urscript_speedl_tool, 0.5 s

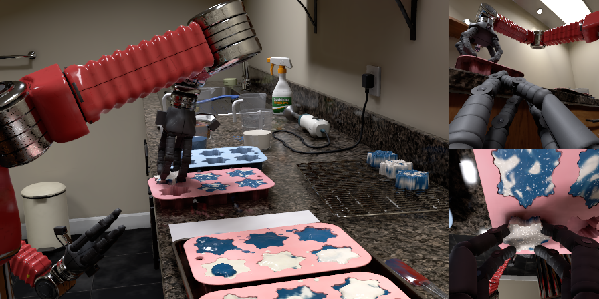R -136 335 1229, -24 97 -6, 26 0 -97, 35, tips 18 -23 145, 18 28 145, -18 23 147, -18 -20 146. L -268 434 1158, 67 -68 -31, -43 0 -90, 0, tips 18 -24 138, 18 -32 157, -18 -9 156, -18 9 156. Camera 1293, -1 23 97, 100 4 0

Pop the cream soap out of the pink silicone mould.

speedl(in_tool([0.051, -0.006, -0.041, 0.00, 0.00, -0.01]), a=5) # right
rq_move(215) # right
set_thumb([0.000, 0.000, 0.000]) # right
set_index([0.000, 0.000, 0.000]) # right
set_middle([0.000, 0.000, 0.000]) # right
set_ring([0.000, 0.000, 0.000]) # right
speedl(in_tool([0.008, 0.007, -0.005, 0.00, 0.00, 0.00]), a=5) # left
rq_move(255) # left
set_thumb([0.000, 0.000, 0.001]) # left
set_index([0.000, -0.004, 0.002]) # left
set_middle([0.000, 0.000, 0.000]) # left
set_ring([0.000, 0.000, 0.000]) # left
